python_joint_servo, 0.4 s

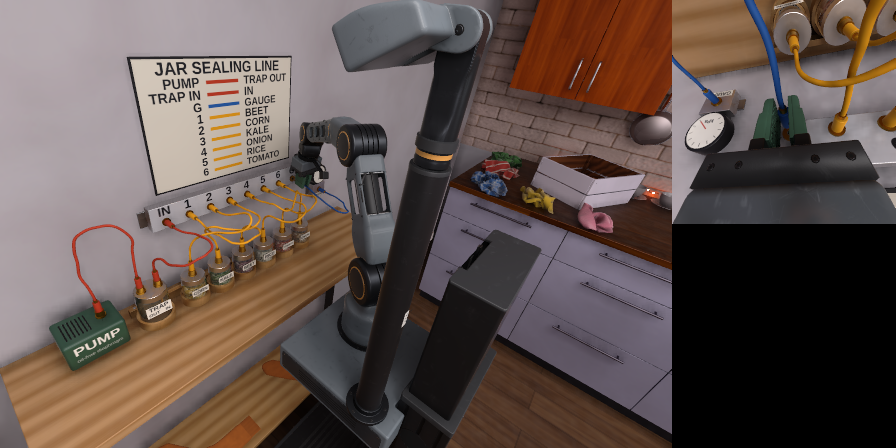R joints 27 27 83 5 60 -29, 545 -229 244, 19 -1 -98, 0 100 -1, 14. Torso joints 541. Base. Camera -214 551 757, 51 -68 -53, -76 -65 10
arm.servo_j([0.469, 0.470, 1.443, 0.092, 1.054, -0.511])
arm.gripper.move(0.014)
torso.move(0.541)
base.move(0.000, 0.000, 0.000)

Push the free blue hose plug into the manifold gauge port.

arm.servo_j([0.461, 0.496, 1.393, 0.079, 1.101, -0.486])
arm.gripper.move(0.000)
